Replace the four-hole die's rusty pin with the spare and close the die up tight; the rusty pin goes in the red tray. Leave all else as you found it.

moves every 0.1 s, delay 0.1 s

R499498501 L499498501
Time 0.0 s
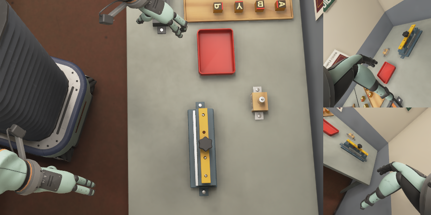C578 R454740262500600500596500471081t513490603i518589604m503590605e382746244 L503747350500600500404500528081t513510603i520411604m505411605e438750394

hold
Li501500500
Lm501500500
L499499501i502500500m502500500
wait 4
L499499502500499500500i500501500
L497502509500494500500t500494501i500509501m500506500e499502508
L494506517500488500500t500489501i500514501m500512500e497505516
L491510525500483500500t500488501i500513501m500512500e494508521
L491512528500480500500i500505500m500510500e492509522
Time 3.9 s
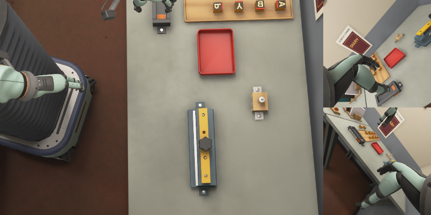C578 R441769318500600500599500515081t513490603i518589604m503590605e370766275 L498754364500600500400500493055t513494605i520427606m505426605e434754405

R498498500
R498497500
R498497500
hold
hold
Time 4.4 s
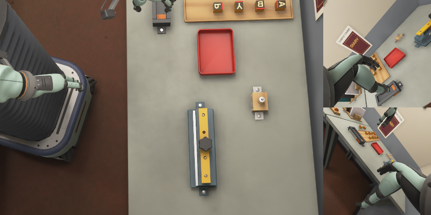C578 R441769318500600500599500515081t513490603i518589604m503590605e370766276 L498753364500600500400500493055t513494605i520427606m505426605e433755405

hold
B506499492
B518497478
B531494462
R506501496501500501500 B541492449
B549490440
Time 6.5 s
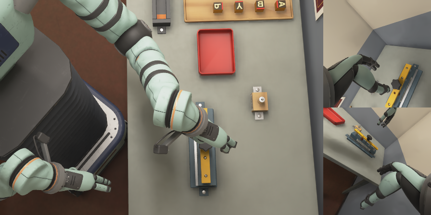C578 R459769263500600500597500476081t513490603i518589604m503590605e377766251 L530754283500600500405500532055t513494605i520427606m505426605e486754346

hold
L499507501500507500500t500498500i500502500m500503500
L500518501500516500500t500496500i500501500m500502500
L500530503500525500500t501482499i500508500m500509499
L499537504500531500500t500497500i500503500m500504500
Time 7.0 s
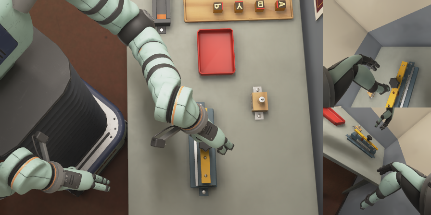C578 R459769263500600500597500476081t513490603i518589604m503590605e377766252 L529759284500600500412500547051t513492605i520428606m505428605e488755352

L499536505499531500500t500499500
L499532504499527500500t499505500i500501500
L499525502499521500500i500501500
L498517500500515500500
L499508500500507500500
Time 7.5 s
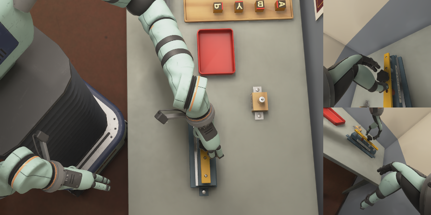C578 R459769264500600500597500476081t513490603i518589604m503590605e377766252 L529777285500600500445500583044t512489605i520432606m505432605e492753371

hold
hold
hold
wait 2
L498498498500501500500
hold
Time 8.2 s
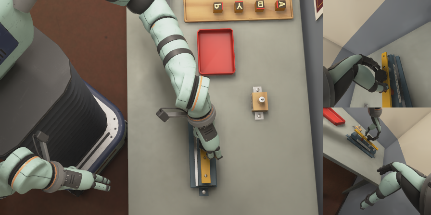C578 R459769264500600500597500476081t513490603i518589604m503590605e377766252 L530778285500600500448500585044t512489605i520432606m505432605e492753372

hold
hold
L499499501500499500500t500495500i500506500m500506500
Lt500489500i500511500m500511500
Lt500488500i500512500m500512500
L499499500500499500500t500490500i500501500m500502500
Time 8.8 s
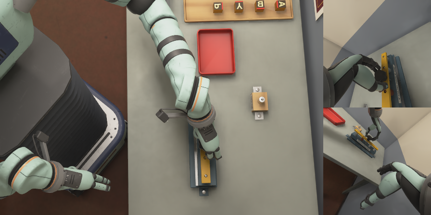C578 R459769264500600500597500476081t513490603i518589604m503590605e377766252 L529779285500600500448500585036t512485605i520437606m505437605e492753371

L499499501500498500500t501492498i499506498m500505498
L499499501500496500500t503475491i498514496m499512495
L499499501500487500500t505463481i498522492m499520490
L499499500500476500500t505463481i498522492m499520491
L499498500500466500500t505461480i497525491m499523490
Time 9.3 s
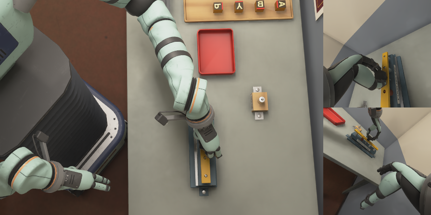C578 R459769264500600500597500476081t513490603i518589604m503590605e377766252 L529779285500600500439500579027t512479604i520440605m505439605e490754370

L499498501500459500500i496524492
L499498501501457499500
L498498501501456500500e480506461
L498499502500455500500e491498465
L498498502501457499500t503470488i498519494m501517494e491495463
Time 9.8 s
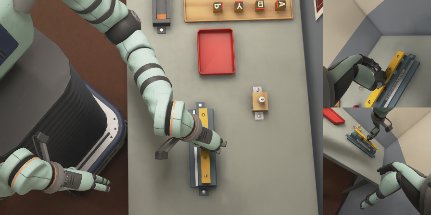C578 R459769263500600500597500476081t513490603i518589604m503590605e377766252 L530779284499600500401499517026t513479604i520440606m503440605e479760353

L498498502501460500500t500489498i499507499m501506499
L497498502500464500500t499500500i500499500m500499500e483493460
L497498501501478500500t499501500m499498500
Lt499502499i500499499m499499499
Lt499502499i500499499m499499499
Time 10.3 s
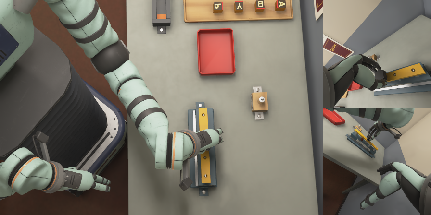C578 R459769263500600500597500476081t513490603i518589604m503590605e377766252 L530778285500600500412500452031t514481604i520437606m504437606e472757335

Lt499507500i499496500m500496500
Lt499507500i499494500m501493500
L499499500i500496500m502495500
L500499501t500502500i500499500m502499500
L505500504i500502500m501502500
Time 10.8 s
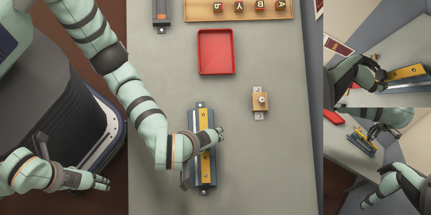C578 R459769264500600500597500476081t513490603i518589604m503590605e377766252 L529778285500600500413500452043t513487604i520432605m504432605e472757334

L510500506500501500500m501502500
L512499500500506500500
L513499494500511500500
L515499495499513499500
L516498498499513499500t502493501e523495517
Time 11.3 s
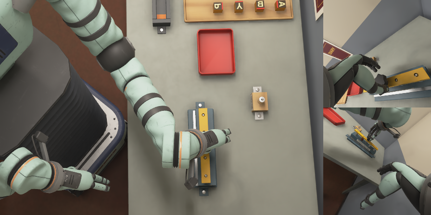C578 R458769263500600500597500476081t513490603i518589604m503590605e377766252 L534779284499600501409500459048t511494604i520433605m505433605e477756337

L514498504500513500500t500490501
L511499509500514500500t498488500
L506499513500514500500t495488500
L500499515500514500500t491490499
L493499513500515500500
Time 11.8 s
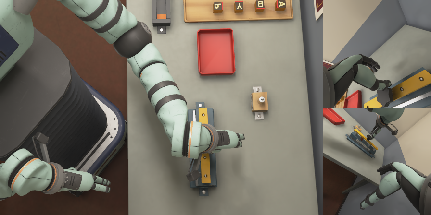C578 R459769263500600500597500476081t513490603i518589604m503590605e377766252 L541778285500600500401500483038t522484604i520433605m505433605e486755347

L487500509500515500500t488504500
L484500502500514500500t490509501
L484499495500514500500t493513501e504499514
L486499489500514500500t498514501
L489499485500514500500t502513501
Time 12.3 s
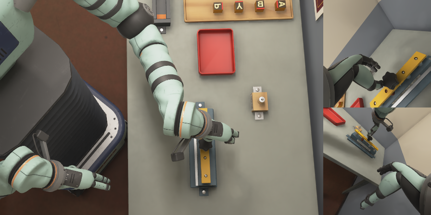C578 R459769264500600500597500476081t513490603i518589604m503590605e377766252 L536778288500600500400500509033t506479603i520433605m505433605e487756358

L494499483500514500500t507510501
L498498482499514500500t510505501
L504497484499513500500t511500501
L509498487500513500500t511494501
L512498493500513500500t508490500
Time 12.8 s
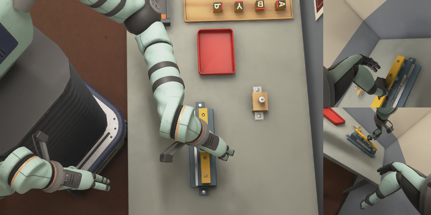C578 R459769264500600500597500476081t513490603i518589604m503590605e377766252 L534778280500600500406500535053t509499604i520433605m505433605e492752358

L512498499499514500500t503487500
L511498505499514500500t499487500
L508498510500514500500t496489500
L503499513500514500500t493493500
L497500515500514500500t491500501
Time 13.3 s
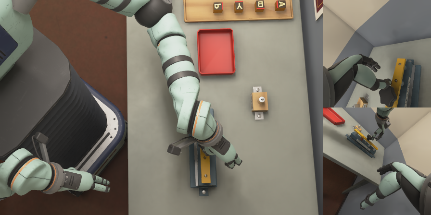C578 R458769263500600500597500475081t513490603i518589604m503590605e377766252 L539778278500600500418500557037t525483604i520433605m505433605e499747363

L491500513500514500500t489507502
L486501510500514500500t487515502
L482501505500515500500t486522503
L479501499500515500500t490529503
L479501493500514500500t497534504
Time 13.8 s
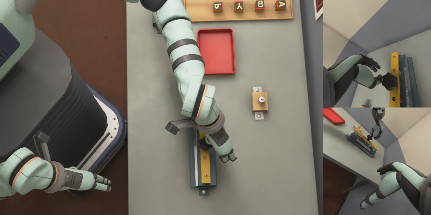C578 R459769264500600500597500476081t513490603i518589604m503590605e377766252 L536777283500600500435500576020t508466600i520433605m505433605e500745371

L482501491500513501500t503531502
L489499501500508500500t511519501
L496498513t514508501
L500498513t510493502
Lt506486502
